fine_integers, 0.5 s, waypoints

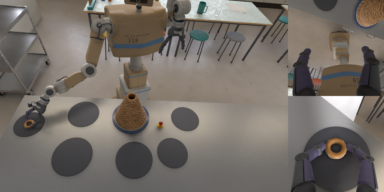R 384 -829 17, 46 -70 -55, -83 -55 1, 49, tips 0 -33 146, 0 33 146. L 399 71 412, 1 0 -100, 0 -100 0, 126, tips 0 75 146, 0 -74 147. Base. Camera 1115 -416 994, -57 28 -77, 35 93 8
38429,-82860,1668,21368,-11445,11464,4919,0,-3321,14579,0,3258,14612,39896,7110,41207,31382,9,168,12610,0,7455,14602,0,-7408,14653,0,0,0

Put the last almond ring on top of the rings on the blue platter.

38788,-81222,7879,21895,-10796,11818,3419,0,-1881,14279,0,1311,14144,39907,7090,41206,31379,8,164,12610,0,7455,14602,0,-7408,14654,-11,-14,-4
